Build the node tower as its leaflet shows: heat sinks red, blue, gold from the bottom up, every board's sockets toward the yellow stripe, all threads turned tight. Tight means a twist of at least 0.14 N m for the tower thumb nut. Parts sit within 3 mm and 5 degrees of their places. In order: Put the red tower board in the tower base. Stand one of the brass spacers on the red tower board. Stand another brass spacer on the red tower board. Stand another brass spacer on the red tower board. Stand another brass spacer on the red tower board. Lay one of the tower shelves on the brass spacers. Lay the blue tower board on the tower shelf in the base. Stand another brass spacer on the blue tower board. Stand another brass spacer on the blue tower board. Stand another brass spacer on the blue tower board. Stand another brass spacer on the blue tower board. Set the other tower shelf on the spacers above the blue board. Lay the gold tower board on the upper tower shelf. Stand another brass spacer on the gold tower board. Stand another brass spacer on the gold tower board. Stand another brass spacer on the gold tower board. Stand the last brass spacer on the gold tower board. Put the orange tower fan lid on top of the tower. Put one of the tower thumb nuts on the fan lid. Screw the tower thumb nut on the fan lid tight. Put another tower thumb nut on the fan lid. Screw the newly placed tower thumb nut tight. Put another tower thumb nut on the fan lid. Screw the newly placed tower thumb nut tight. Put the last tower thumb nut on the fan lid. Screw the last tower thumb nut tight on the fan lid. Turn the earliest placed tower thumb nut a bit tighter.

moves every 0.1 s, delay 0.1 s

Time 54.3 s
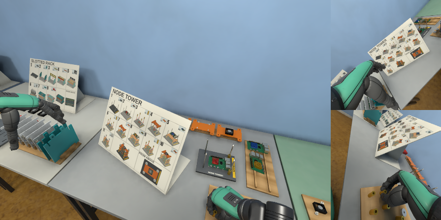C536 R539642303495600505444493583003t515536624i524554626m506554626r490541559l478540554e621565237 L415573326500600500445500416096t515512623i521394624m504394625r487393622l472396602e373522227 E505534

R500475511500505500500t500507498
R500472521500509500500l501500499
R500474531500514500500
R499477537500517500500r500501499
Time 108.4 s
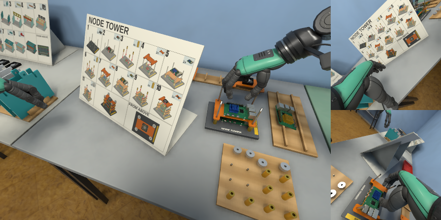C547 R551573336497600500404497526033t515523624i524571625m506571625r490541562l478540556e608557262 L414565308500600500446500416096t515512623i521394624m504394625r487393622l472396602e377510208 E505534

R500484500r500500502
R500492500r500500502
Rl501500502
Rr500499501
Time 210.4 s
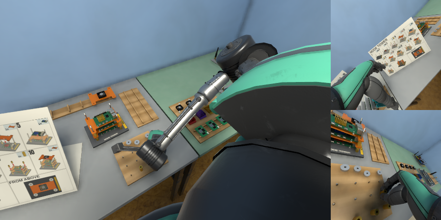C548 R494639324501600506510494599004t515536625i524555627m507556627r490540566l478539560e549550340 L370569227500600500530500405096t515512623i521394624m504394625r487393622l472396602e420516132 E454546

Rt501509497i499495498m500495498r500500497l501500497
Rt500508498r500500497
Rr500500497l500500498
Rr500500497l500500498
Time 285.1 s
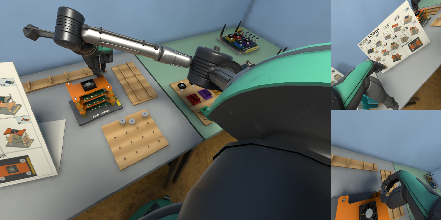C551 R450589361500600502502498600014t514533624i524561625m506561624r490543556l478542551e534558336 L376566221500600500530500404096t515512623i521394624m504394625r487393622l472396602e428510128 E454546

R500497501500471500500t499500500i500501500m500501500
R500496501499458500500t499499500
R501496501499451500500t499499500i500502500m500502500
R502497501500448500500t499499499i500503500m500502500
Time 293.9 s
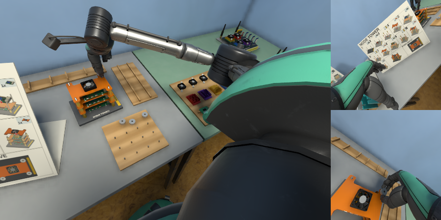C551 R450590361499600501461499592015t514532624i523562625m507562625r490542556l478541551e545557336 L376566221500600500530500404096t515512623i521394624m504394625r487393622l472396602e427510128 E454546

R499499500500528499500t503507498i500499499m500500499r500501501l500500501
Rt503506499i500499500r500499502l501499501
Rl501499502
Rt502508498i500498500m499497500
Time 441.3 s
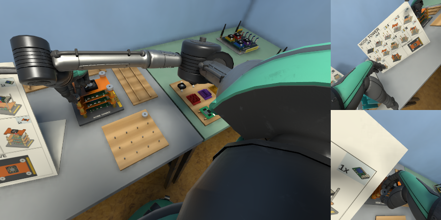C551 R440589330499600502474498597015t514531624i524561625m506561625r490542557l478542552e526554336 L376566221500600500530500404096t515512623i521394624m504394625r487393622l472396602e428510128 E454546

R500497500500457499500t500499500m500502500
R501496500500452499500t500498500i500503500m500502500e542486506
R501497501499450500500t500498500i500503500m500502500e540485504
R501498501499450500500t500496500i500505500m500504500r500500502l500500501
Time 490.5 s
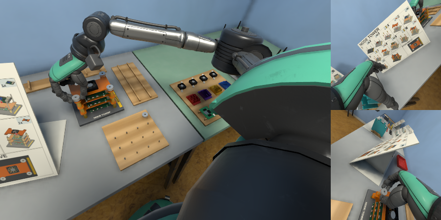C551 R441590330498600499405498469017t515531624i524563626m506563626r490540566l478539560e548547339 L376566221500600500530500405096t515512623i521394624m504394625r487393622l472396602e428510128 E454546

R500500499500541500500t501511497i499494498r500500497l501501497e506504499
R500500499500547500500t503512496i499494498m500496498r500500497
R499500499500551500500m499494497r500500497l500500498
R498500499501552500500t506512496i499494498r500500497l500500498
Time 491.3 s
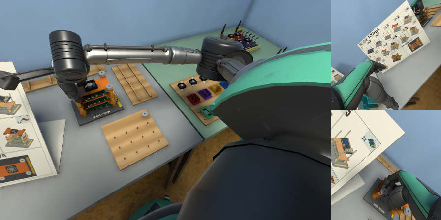C551 R441590329499600500444499583013t512533623i524560624m506561624r490540559l479540554e536552338 L376566221500600500530500404096t515512623i521394624m504394625r487393622l472396602e428510128 E454546

R499499500500526499500t508515496l500501498
R500500500500510499500r500501499l500501498
Rt508514496
Rt508513496i498496499r499501499
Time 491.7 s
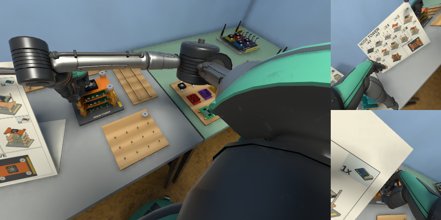C551 R440590330499600501479498598013t512533624i524560624m506562625r490541557l478542551e525555336 L376566221500600500530500404096t515512623i521394624m504394625r487393622l472396602e428510128 E454546

Rt506510497i499497499m500495498
R500499500t502504499i500499499m500498499r500501500
R501498501500499500500t499500500i501500500m500501500r501500501
R501497501500488500500t500499500i500501500m500501500e512493505
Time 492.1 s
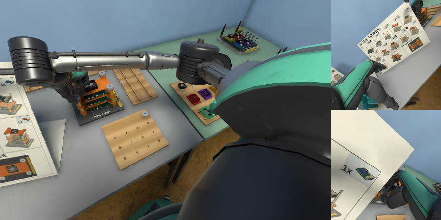C551 R440590330500600501479499598013t513533624i524560624m506562625r490542556l478542551e525555336 L376566221500600500530500404096t515512623i521394624m504394625r487393622l472396602e428510128 E454546

R501496500500475500500t500499500i500502500m500502500r500499500
R501495500500464500500t501498500i500502500m500503500
R501495501500457500500t501495500i500505500m500505500r500499501l500499501
R501497501500455500500t502494500r500498503
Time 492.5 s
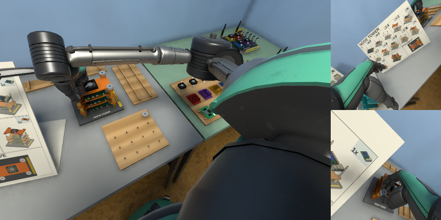C551 R441589330500600501449499586018t512530624i525562624m506565625r490541557l478542551e534552338 L376566221501600500530500404096t515512623i521394624m504394625r487393622l472396602e428510128 E454546

R501499500499455500500i499504500r500499506l501498505e536487502
R501501500499454500500t501498500l500499503
R501502501499455501500i499502501r500500503l501499506
R500503501499459501500r500500502
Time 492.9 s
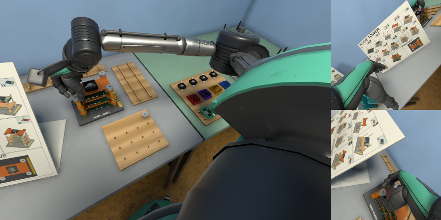C551 R441589330500600501407500536028t514525624i524567625m506568625r491540562l478540555e547547339 L376566221500600500530500405096t515512623i521394624m504394625r487393622l472396602e428510128 E454546

R500503501499464501500t501500500r500500502l501499504
R500502500500478501500l500500502
R500501500500492501500r499500502l500500501
hold
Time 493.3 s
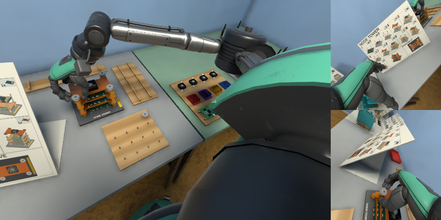C551 R441590330498600500401498488029t515525624i523569625m506569625r491540565l479539559e550547339 L376566221501600500530500404096t515512623i521394624m504394625r487393622l472396602e428510128 E454546

Rr500500501
hold
hold
Rt500504501i500495500m501496501
R500501500t500510501i500490500m501490501
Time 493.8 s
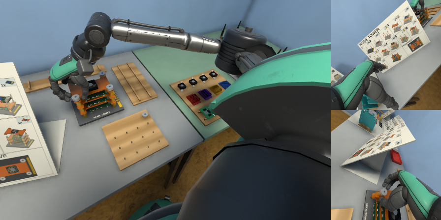C551 R441590330498600499401498487029t515525624i523569626m506568625r490540566l479539560e550547339 L376566221500600500530500404096t515512623i521394624m504394625r487393622l472396602e428510128 E454546

Rt500504499i500497499m500498499
R500501499t501516495i499491497m499492496r500501498l500500498
R500501499500501500500t502522492i498488496m499490495r500500497
R500501500500503500500t503529488i498484495m499486495l501500497
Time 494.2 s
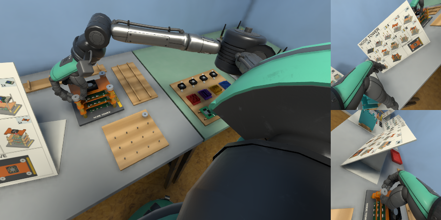C551 R441590330498600499401498487015t515532624i523562625m506561624r490540565l479539559e550547339 L376566221500600500530500404096t515512623i521394624m504394625r487393622l472396602e428510128 E454546

R500501499500511500500t504527489i498486495m500489496r500500497
R500501499500521500500t504522492i498489496m500492497r500500497l501501498
R499501499500530500500t506522492i498489496m500491496r500500497l500500498
R499501499500535500500t507524491i498488496m499489495r500500497l500500498
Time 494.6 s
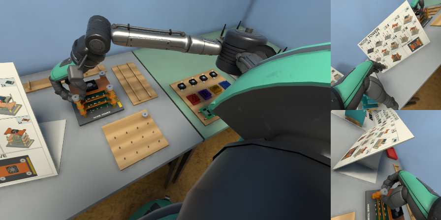C551 R441591330498600500400498509013t511533623i524560625m506561624r490540561l479540556e550547339 L376566221500600500530500405096t515512623i521394624m504394625r487393622l472396602e428510128 E454546

R498501499500537500500t509526489m499488494l500500498e486504501
R498501499500538500500m499487494r500501497l500501498
R498500500500537500500t508524491i498492497m500488495l500501498
R498500500500537500500
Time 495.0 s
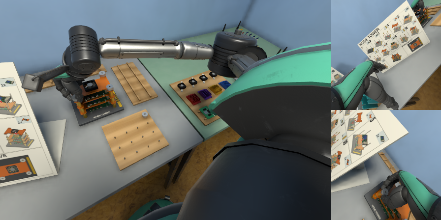C551 R440591329498600500419498558011t511534623i524557624m505561624r491541558l479540553e545549339 L376566221500600500530500404096t515512623i521394624m504394625r487393622l472396602e428510128 E454546

R498500500500538499500t510522492i498493498r499501499l500501498
R498501500500537499500t511521492i498494498m500488495e462507495
R498501500500534500500t511520493m500489495r499501499l500501499
R498501500500528500500t511519493i498495498r500502499
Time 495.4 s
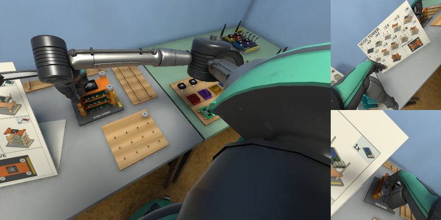C551 R440591329499600501460499592011t511533623i524557624m506562625r490542557l478541551e532553338 L376566221500600500530500404096t515512623i521394624m504394625r487393622l472396602e428510128 E454546

R499500500500517499500t511518494
Ri498496498
hold
Rt502516494m499487494
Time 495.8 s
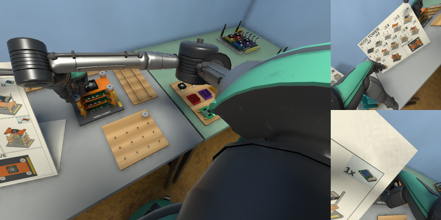C551 R440591330500600502479498598009t520536623i523556624m506563625r490543556l478542551e524555336 L376566221501600500530500404096t515512623i521394624m504394625r487393622l472396602e428510128 E454546

Rt499517493i499495498m499486493
Rt499518493i499494498m499485493
Rt500509497i500497499m500492497
R503498500t501500500i500501500m501500500
R504495501500491500500t500499500i500502500m501501500
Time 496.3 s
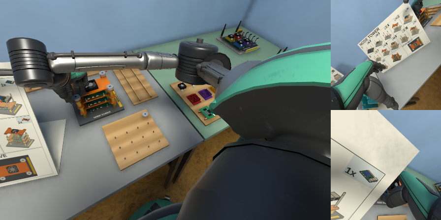C551 R440591329500600502479498598009t520536623i523556624m506563624r490543556l478542551e524555335 L376566221501600500530500404096t515512623i521394624m504394625r487393622l472396602e428510128 E454546

R503493501500476500500t500498500i499502500m500501500
R503493501500461500500t499498500i499501500m500502500e538487509
R503496501500451500500t499498500i500502500m500503500e546485508
R502500501500450500500t497493500i500507500m500505500r500498504l500499503e544488504
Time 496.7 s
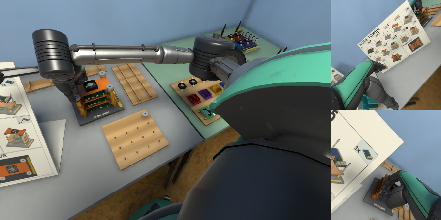C551 R440589330500600501442499582015t521533624i523560624m506565625r490543556l478542551e533552338 L376566221501600500530500404096t515512623i521394624m504394625r487393622l472396602e428510128 E454546

R501503501500454501500t495492500i501509500m500503500r500499503
R500503501500466501500t495494501i501508501r500498507l501498506
R500502500500483501500i500503501r500500504l500499503
R500500500i500500501r500500504l500500503
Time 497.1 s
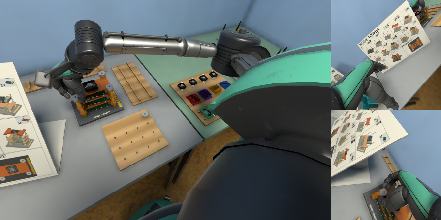C551 R441590330499600501407499537029t516525624i524569625m506569625r490541561l478540556e547548339 L376566221500600500530500404096t515512623i521394624m504394625r487393622l472396602e428510128 E454546

Rr500500502l500500502
Rr500500502
Rt500506500i500495500m500495501r500499502l501499502
R500500500i500492500m500490501r500499502
R500501499t500505500i500494500m500495500
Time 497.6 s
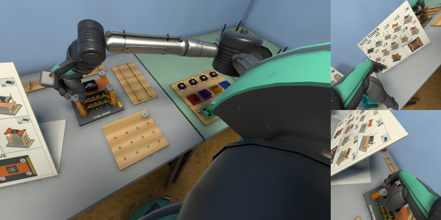C551 R441590330498600501407498536027t515526625i524568626m506568625r490541565l478540558e548548339 L376566221500600500530500404096t515512623i521394624m504394625r487393622l472396602e428510128 E454546

Rt500505500i500494500m500494500
R500501500499501500500t500501499i500499499m500498499
R500501500t501512496i499494498m500493497r500500499l500500499
R500502499500507500500t502522492i498489496m499489495r500500497l500500497
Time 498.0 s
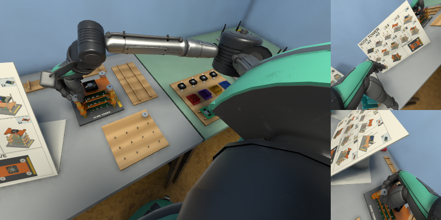C551 R441590330498600500407498537016t515530625i524561626m506561626r490540566l479539559e548548339 L376566221500600500530500404096t515512623i521394624m504394625r487393622l472396602e428510128 E454546

R500501499501517500500t503526490i498487496m499487494l501500497
R499501499500527500500t504526490m499487494r500500497
R498501499500534500500r500500497l501501498e474506500
R498501499500538500500t507524491l500500498
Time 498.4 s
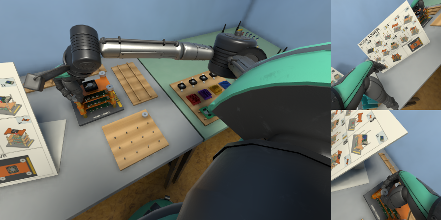C551 R440591330498600501418498557012t512532624i524559625m505560625r490540563l479539556e544550339 L376566221500600500530500405096t515512623i521394624m504394625r487393622l472396602e428510128 E454546

R498500499500539499500t510523492i498491497r500500497l500500498
R498501499500537499500t512521493i498493497m500489495r500500497l500500498
R498501499500533500500t513520494i498494498m500489496l500501498
R499501499500524500500t513518494i498495498m500490496r500501498l500501498
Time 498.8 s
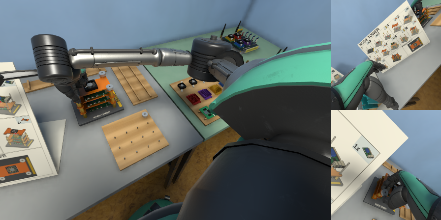C551 R440590330499600501459498591012t509532623i524557625m506561625r491540559l479539554e530554337 L376566221500600500530500404096t515512623i521394624m504394625r487393622l472396602e428510128 E454546

R500501499500512499500t508517495i499496499
Rt505515495i499497499r499501498l500501499
Rl500501499
Rt499512496r499501499
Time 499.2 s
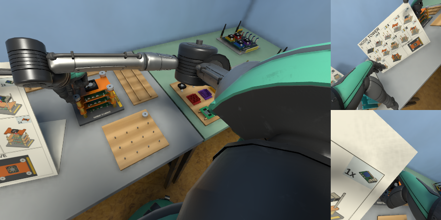C551 R440590330499600502480498598010t519535624i523557625m506562626r490541557l479541552e524556335 L376566221500600500530500404096t515512623i521394624m504394625r487393622l472396602e428510128 E454546

R501500499t498505498i500498499m500494498
R501499499t499499500i501500500m500500501r501500501l500499501
R500498499t499498500i500501500m500501500e500496501
R500496499t499498500i500502500m500502500
R500495499t499497500i500503500m500502499
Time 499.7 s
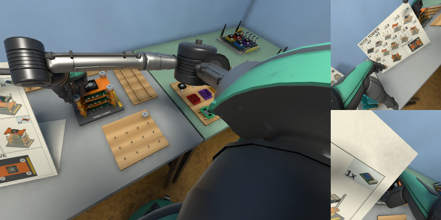C551 R439590329500600502480498598011t520535623i523557625m506564627r491541557l478541552e523555335 L376566221500600500530500404096t515512623i521394624m504394625r487393622l472396602e428510128 E454546

R500494500t500497500i500503500m500502499
R500492500t498492501i500509501m500506499r499499502l501500502
R500491500t497492501i500509501m500505500r499499504l500500503
R500491500t496494501m500503500l500499503
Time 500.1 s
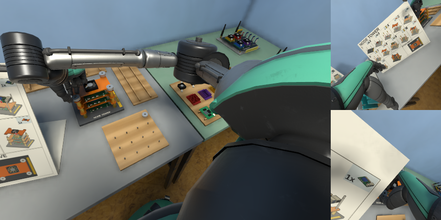C551 R439588329500600502480498598019t520531623i523562625m506567625r491541558l478540553e523554336 L376566221500600500530500405096t515512623i521394624m504394625r487393622l472396602e428510128 E454546

R500491500t497497500l501498503
R500491500r500500502l501498503
R500491500t499499500r500500502
R500492500r500500502
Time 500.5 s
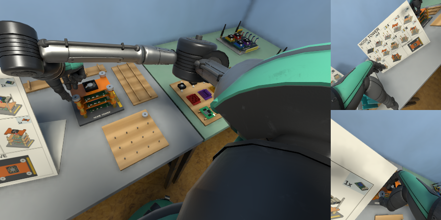C551 R439584329500600502480498598030t516525624i523569626m506570626r490540562l479538557e522553336 L376566221500600500530500404096t515512623i521394624m504394625r487393622l472396602e428510128 E454546

Ri501501500r500500502l500500501
Rr500500502l500501501
Rr500500502
Rl500501501
